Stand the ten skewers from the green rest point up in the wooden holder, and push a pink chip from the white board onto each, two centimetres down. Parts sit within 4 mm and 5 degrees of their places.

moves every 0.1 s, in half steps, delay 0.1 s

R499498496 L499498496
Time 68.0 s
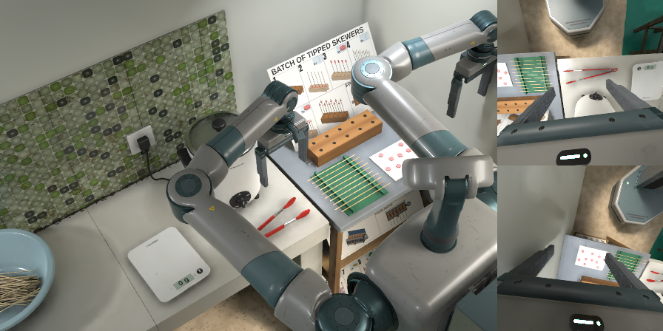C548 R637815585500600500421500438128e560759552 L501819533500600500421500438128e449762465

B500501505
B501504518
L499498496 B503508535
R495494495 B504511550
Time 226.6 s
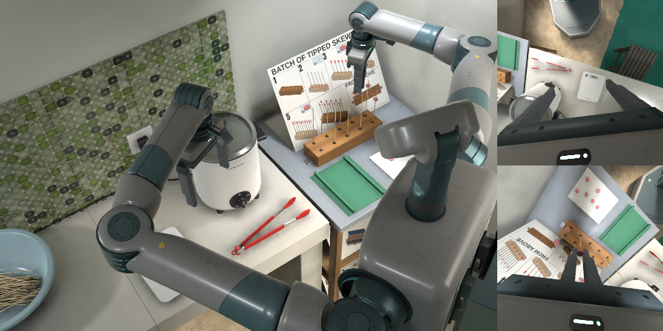C548 R564827623500600500455500410015e628757566 L455782492500600500447500415128e429725411

R507498496
R512500492
R518502491
R520504490
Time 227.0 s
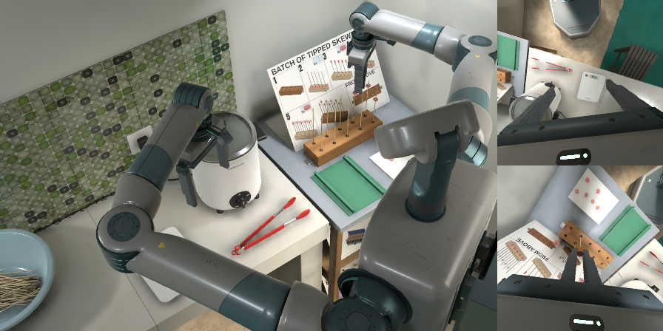C548 R565827623500600500455500411015e629757566 L455782492500600500447500415128e429725411

R516504491
R509504493
R503506495
R501506496
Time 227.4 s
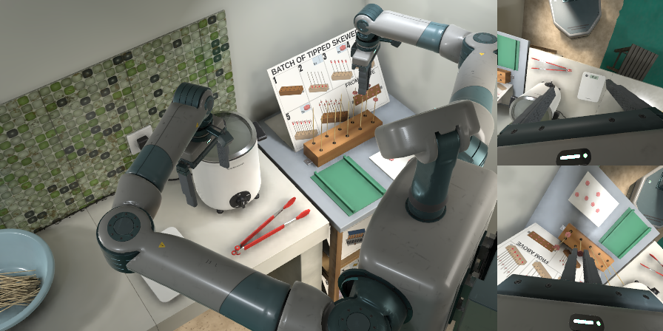C548 R567828622500600500455500411015e631755565 L455782492500600500447500415128e429725411

R501504498
R501502498
hold
hold
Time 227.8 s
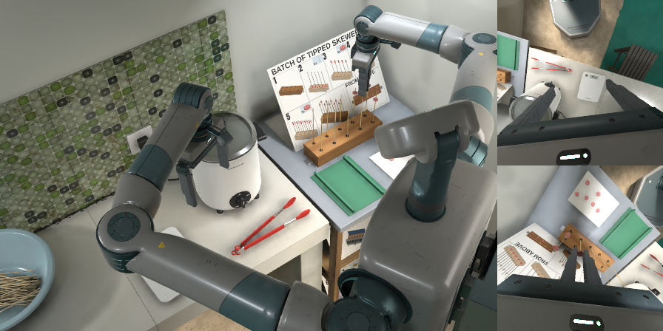C548 R567830622500600500455500411015e631755565 L455782492500600500447500415128e429725411

hold
hold
R501498496
R497500490
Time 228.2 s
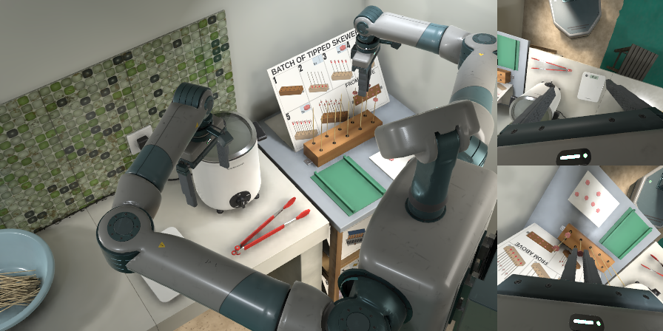C548 R567830622500600500455500411015e631755565 L455782492500600500447500415128e429725411

R496504487
R496504487
R500504492
R503500495
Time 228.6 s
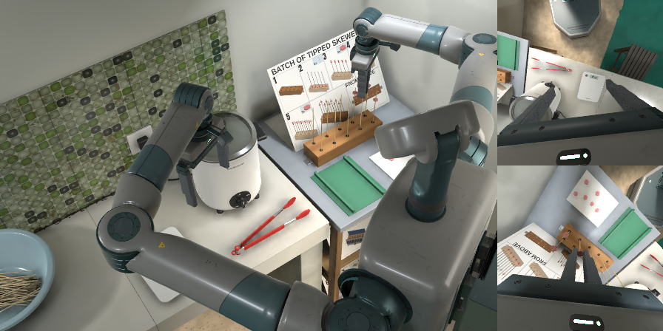C548 R567831621500600500455500411015e631755565 L455782492500600500447500415128e429725411

R507498496
hold
R505498496500500500510
R501498498500500500508
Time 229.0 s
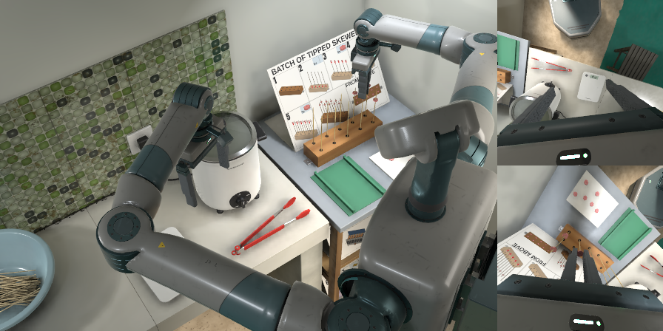C548 R567831621500600500455500411015e632754565 L455782492500600500447500415128e429725411

hold
hold
hold
R501490496
